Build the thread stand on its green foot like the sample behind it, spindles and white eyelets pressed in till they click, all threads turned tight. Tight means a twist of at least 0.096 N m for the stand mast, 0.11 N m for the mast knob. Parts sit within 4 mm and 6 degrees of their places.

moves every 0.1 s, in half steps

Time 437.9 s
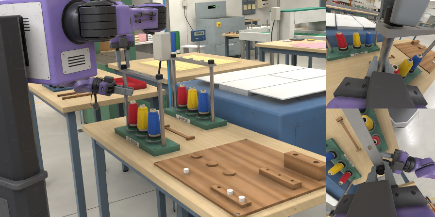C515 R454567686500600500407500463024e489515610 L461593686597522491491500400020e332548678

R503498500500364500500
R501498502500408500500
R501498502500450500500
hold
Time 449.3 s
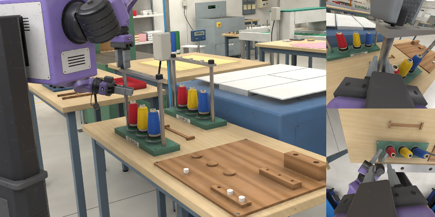C515 R454566686500600500559500419037e477486610 L461593686597522491491500400020e332548678

R500500500500660500500e462472500
R501500502500636500500
R501498502500592500500
R501498502500550500500
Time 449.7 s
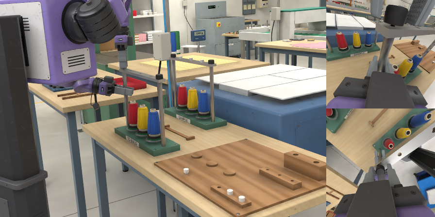C515 R454566687500600500497500400037e471482610 L461593686597522491491500400020e332548678

hold
R500500500500506500463
hold
hold
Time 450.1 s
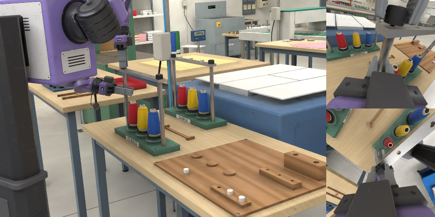C515 R454566687500600500492500400025e471482610 L461593686597522491491500400020e332548678

hold
R500500497500476500500
R500500497500432500500
R500500497500390500500e533520499
R500500497500360500500
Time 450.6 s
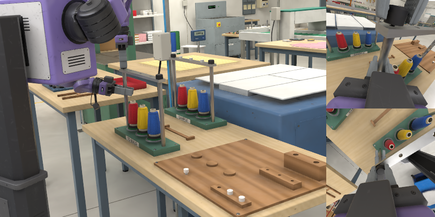C515 R454566687500600500515500401025e472483610 L461593686597522491491500400020e332548678

R500500497500346500500
R500500497500340500500e541534500
R500500497500338500500
R500498497498338501500
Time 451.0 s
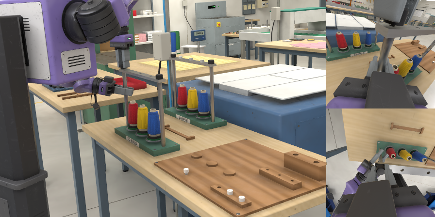C515 R454566687501600500580500440025e478487610 L461593686597522491491500400020e332548678

R500498497498338501500e536540499
R502498496498338501500
R502498496498338501500
R502498496498338501500e527540499
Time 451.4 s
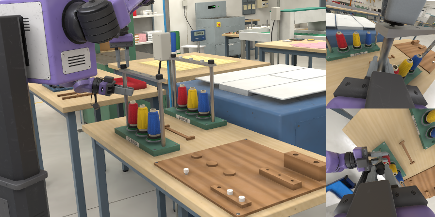C515 R454566687501600500599499517025e482492610 L461593686597522491491500400020e332548678

R503498497498338501500
R503498497498336501500
R503498497498336501500e520542499
R503498497500338500500
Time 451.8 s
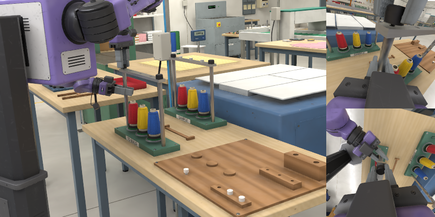C515 R454566687500600500555500583025e485498610 L461593686597522491491500400020e332548678

R503498497500338500500e518544500
R503498497500338500500
R504498499500338500500e513544500
R504496499500338500500
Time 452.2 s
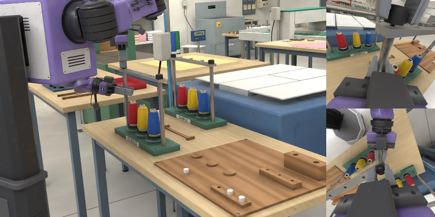C515 R454566687500600501477499597025e488504610 L461593686597522491491500400020e332548678

R504496499500338500500e507544502
R504496499500338500500
R504496499500338500500
R504496499500340500500e500538500 Le501498502
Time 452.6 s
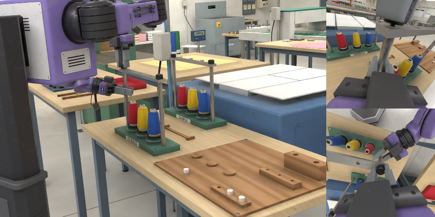C515 R454566687499600500413499550025e489510610 L461593686597522491491500400020e332548678

R503496500500340500500
R503496500500340500500e497540500
R503500500500340500500
R501500502502340499500e496536501
